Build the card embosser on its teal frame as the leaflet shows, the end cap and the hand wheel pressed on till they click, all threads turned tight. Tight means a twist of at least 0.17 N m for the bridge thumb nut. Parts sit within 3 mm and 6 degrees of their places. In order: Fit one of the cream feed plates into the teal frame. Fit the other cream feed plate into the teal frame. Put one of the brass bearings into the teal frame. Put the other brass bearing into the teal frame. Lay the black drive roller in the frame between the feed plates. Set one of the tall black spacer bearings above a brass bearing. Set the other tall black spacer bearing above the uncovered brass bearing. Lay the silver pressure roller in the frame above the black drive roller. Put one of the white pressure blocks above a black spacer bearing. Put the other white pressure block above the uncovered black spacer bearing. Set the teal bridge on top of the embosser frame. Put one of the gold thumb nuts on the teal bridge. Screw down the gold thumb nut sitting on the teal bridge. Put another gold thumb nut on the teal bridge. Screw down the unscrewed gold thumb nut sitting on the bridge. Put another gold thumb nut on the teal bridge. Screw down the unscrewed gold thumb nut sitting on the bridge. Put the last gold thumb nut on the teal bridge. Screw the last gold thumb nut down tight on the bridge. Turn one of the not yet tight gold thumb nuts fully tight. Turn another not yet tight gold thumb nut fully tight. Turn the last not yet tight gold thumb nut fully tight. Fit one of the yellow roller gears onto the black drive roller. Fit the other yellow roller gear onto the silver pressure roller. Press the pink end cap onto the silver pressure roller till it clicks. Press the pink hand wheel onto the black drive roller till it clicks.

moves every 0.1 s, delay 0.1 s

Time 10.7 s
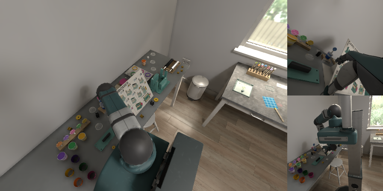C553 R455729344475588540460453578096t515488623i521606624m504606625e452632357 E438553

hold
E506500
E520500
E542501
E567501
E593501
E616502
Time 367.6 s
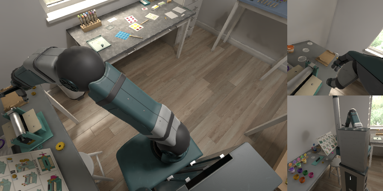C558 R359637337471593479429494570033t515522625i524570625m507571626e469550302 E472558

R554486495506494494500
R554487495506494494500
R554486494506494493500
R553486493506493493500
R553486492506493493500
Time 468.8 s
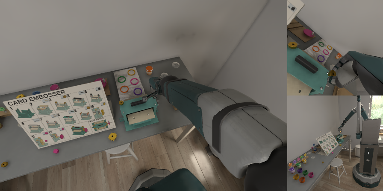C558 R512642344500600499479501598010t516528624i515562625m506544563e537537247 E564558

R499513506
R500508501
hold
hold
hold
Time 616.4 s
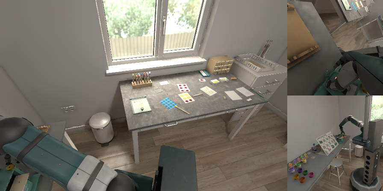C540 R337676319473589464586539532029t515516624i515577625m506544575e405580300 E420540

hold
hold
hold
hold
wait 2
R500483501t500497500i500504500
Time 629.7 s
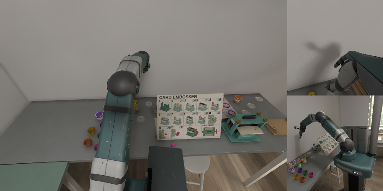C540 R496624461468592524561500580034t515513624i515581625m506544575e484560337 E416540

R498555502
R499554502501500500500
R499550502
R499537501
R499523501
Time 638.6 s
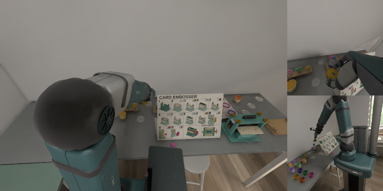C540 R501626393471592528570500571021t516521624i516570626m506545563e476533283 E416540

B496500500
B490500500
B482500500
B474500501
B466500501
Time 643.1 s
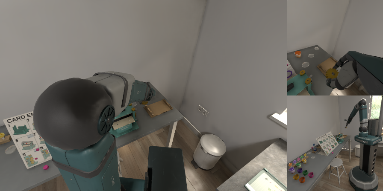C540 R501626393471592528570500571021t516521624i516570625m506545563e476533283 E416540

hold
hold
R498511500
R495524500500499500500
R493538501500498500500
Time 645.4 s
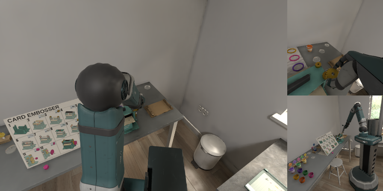C540 R486648405468592524560500580021t516521624i516570625m506545563e479539305 E416540

R493510507
hold
hold
hold
R500500500500500500500
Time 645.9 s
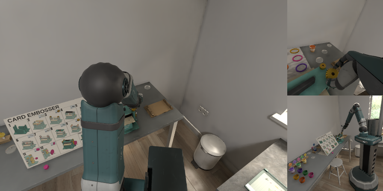C540 R484651407467592523559500581021t516521624i516570625m506545563e479540310 E416540

hold
hold
R499503500
R499506500
R499505500
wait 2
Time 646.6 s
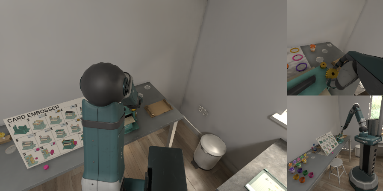C540 R483653407467591523559501581021t516521624i516570625m506545563e479541311 E416540

Rt500511498i501489497
Rt500504499i500496499
Rt500499500i500501500
Rt500497500i500503500
Rt500495500i500505500
Rt499494500i500507500m500499505
Rt499497500i500505500m500499506
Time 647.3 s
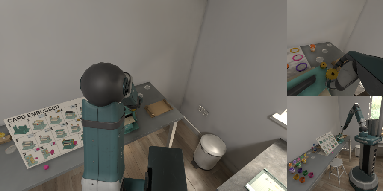C540 R483653407467591523559501581028t516517624i515575625m506545563e479541311 E416540

Rm500500506
Rt500501500m500500506
Rt500501500m500500505
Rm500500504
hold
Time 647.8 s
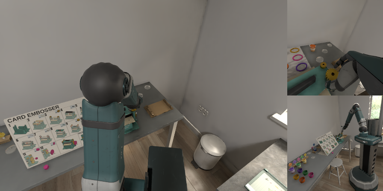C540 R483653407467591523559501581031t515515624i515579625m506544573e479541311 E416540

hold
R500501499502503502500
R501501498505506505500
R501501497508510509500
R501502497510512511500
R501503497512512512500
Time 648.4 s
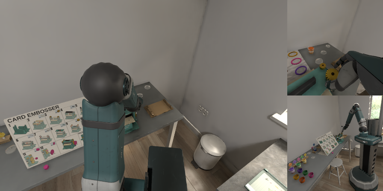C540 R483653407462586535567500574031t515515624i515579625m506544574e479541311 E416540

R501503496513512512500
R501502496514511512500
R501502497515510512500
R501504497516509512500
R500504497516507512500
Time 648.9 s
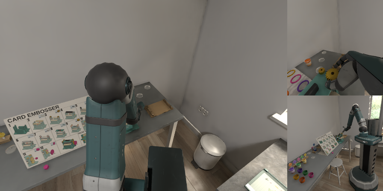C540 R484654406455564562580499559031t515515624i515579625m506544574e480544318 E416540

R500504497516506511500
R500503498515505510500
R501502499512503507500
R500501500508502504500
R500501499504501502500
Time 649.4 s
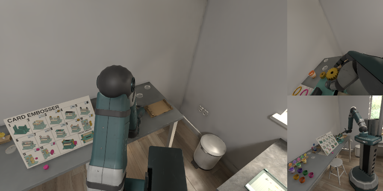C540 R484654406453540578585499552031t515515624i515579625m506544574e481551327 E416540

hold
R500500500
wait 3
R500500501
hold
hold
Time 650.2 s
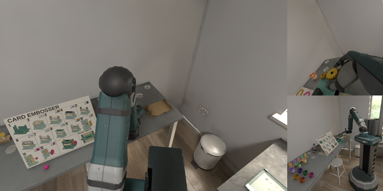C540 R484654406452536580586499551031t515515624i515579625m506544574e482552329 E416540

hold
Rt500505500i500495500
hold
Ri500495500
Rt500504500i500495500
Ri500495500
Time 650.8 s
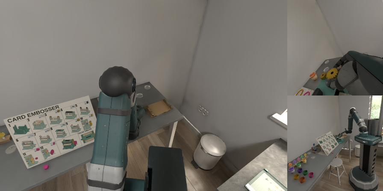C540 R484654406452536580586499551024t516520624i515574625m506544574e482552329 E416540

Rt499500500i500499500
Rt500507499i501493499m500500499
Rt501514497i502486497m500500497
Rt501518496i502482495
Rm500500497
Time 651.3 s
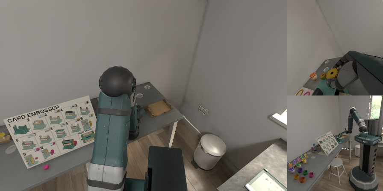C540 R484654406452536580586499551021t515521624i516571625m506544572e482552329 E416540

Rt502519496i502482495m500500497
Rm500500497
Rm500500497
Rm500500497
hold
R503497498498501502500m500500497
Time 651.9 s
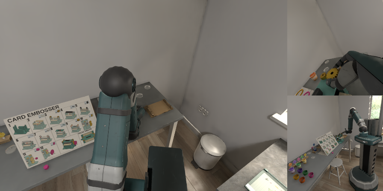C540 R484654406452536580586499551021t516521624i516570625m506544567e482552329 E416540

R507491495494503504500
R511489496489505508500
R512492502483507513500m500501498
R512497508479508516500
R513498510477510516500
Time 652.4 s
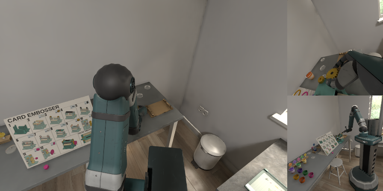C540 R487651405453542577588517544021t516521624i516570625m506544563e481545319 E416540

R514498510477511515500
R514498509477512515500
R514499509476512514500
R513499509476513513500
R512501509476513512500
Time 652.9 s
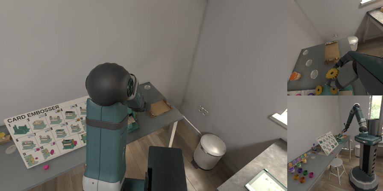C540 R494651410453558566583554512021t516521624i516570625m506545562e481542312 E416540

R510504509476513511500
R507508509475513510500
R503511510474513509500
R500513510474513508500
R498515510474512506500
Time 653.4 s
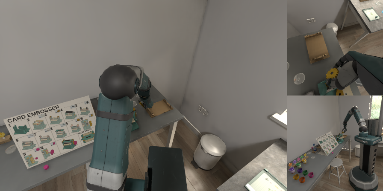C540 R498654415454575548568565465021t516521624i516570625m506545562e485549324 E416540

R497516511474512505500
R497516512473512503500
R496515512474511502500
R495514510475510501500
R492511504480507499500
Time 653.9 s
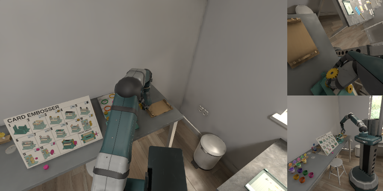C540 R496664420455588515549539422021t516521624i516570625m506545562e487581351 E416540

R488506497488504499500
R488501495494501499500
R494499496
hold
hold
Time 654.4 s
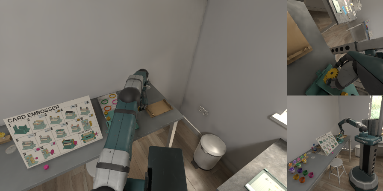C540 R492666419457590503545524414021t516521624i516570625m506545562e486589355 E416540

hold
hold
R500500500
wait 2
R499500499
R497500499
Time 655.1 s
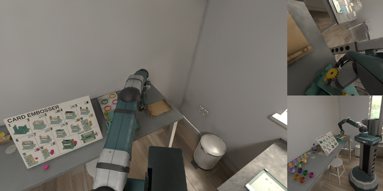C540 R492666419457590503545525414021t516521624i516570625m506545562e486589354 E416540

R495499498499500499500
R494499497
R494500497
R495500498499500499500
R495500497
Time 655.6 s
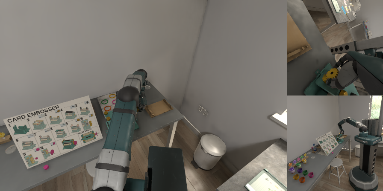C540 R490666418457590502545523414021t516521624i516570625m506545562e484587354 E416540

R495500497
R495499497499500500500
R495500497
R495500498499500499500
R495500498499500499500
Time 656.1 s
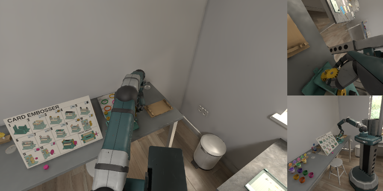C540 R487666416458591500546521414021t516521624i516570625m506545562e483586354 E416540

R495499497
R496500498499500500500
R498499499
hold
R500500500
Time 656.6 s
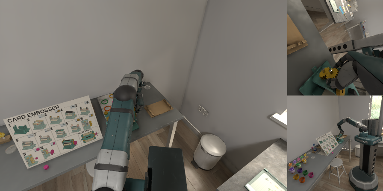C540 R485666415459591499546520413021t516521624i516570625m506545562e482586354 E416540

hold
R500500500500500500500t501510498i501491498
Rt501500500i500499500
Rt500498500i500502500
Rt500496500i500504500
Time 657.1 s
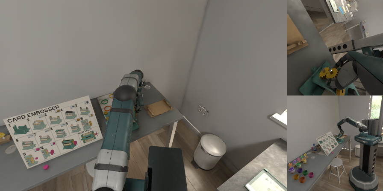C540 R485666415459591499546520413023t517520625i516571625m506545562e482586354 E416540

Rt499496500i500504500
Rt500497500
Rt500498500i500502500m500499505
Rt499500500m500499506
Ri500501500m500500506
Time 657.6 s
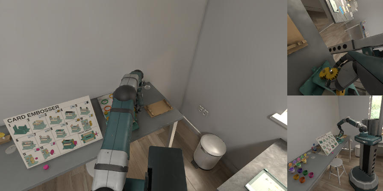C540 R485666415459591499546520413029t516516625i516576625m506544565e482586354 E416540

Rm500500506
Rm500500505
Rm500499504
hold
R504500502501500500500
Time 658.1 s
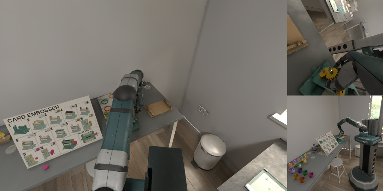C540 R485666415459591499546520413029t515516625i515577625m506544573e482586354 E416540

R513500506502500501500m500500501
R518500508503500502500
R519500509503500502500
R513500506
R506500503
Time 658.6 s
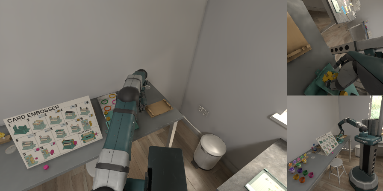C540 R491666418457590502545524414028t515516625i515577625m506543574e485589354 E416540

R501500501501500500500
hold
hold
R500486500t500505500i500495500
R500471500
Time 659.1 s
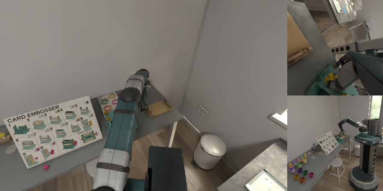C540 R493666419457590503545525414028t515516625i515576625m506543574e486588354 E416540

R498457499t500505500
R495451498501498501500t500505499i500496499m500500499
R486452495503493502500t500500499i499500500m500501500
R475458491505487504500t500506499i500494499m500500499
R464472485507481506500t500499500i500501500m500500501
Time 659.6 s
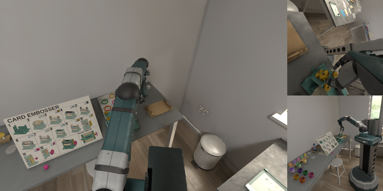C540 R490645418455589504548528417019t515523624i515571625m506543574e484579350 E416540

R458486482508477506500t500506499i501495499m500500499
R456495480509476507500t500498501i500503501m500500501
R457498479509475506500
R459499477509475506500
R461500476508475506500
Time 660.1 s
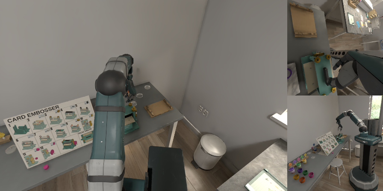C540 R468637409446584497572545447018t515524624i516571625m507543574e474558336 E416540

R463500475508475506500
R465500474508475505500
R466500473508475505500
R467500472508475505500
R470499471508475504500
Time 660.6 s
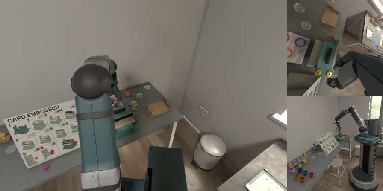C540 R448637395442580483581557492020t515523625i515571626m507543575e467546320 E416540

R472499470508474504500
R473499469508474504500
R473500470508475503500
R474500472508475503500
R474500475508474503500
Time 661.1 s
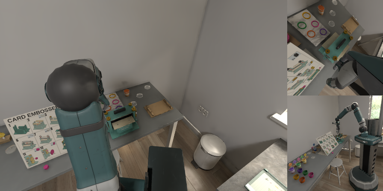C540 R431637377449580467568560542020t515523625i515571626m507543575e465538302 E416540

R473499478508474502500
R471499481508475502500
R469500484508475502500
R468500486508475502500
R466500487508474502500
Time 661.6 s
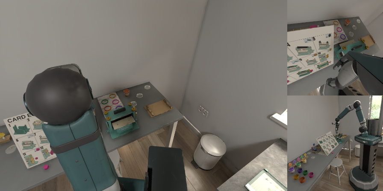C540 R418637367462583459540555573020t515523625i515571626m507543575e464536295 E416540

R465500487509474502500
R465500486509475502500
R465500484509475502500
R465500482509475501500
R465500481509475501500
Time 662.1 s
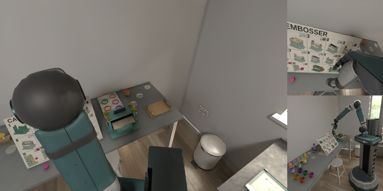C540 R401637360480589459499541591020t515523625i515571626m507543575e461536293 E416540

R466500480510475502500
R467500479510476502500
R467500477510476502500
R467500475511475502500
R468500473511475502500
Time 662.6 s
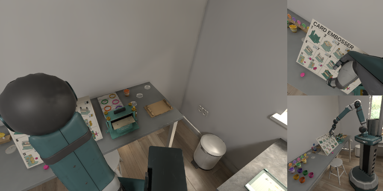C540 R383638349496596472452523585020t515523625i515571626m507543575e458536290 E416540

R469501471511476502500
R470504470511476502500
R471509470511477502500
R474522472511479502500
R479534476509483502500
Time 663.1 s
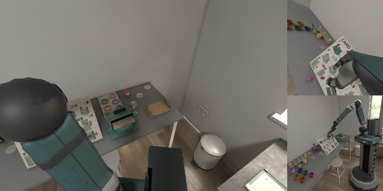C540 R369639337502600491422507562020t515523625i515572626m507543575e455536288 E416540

R487539484505490502500
R494535492502496501500
R498521496
hold
hold
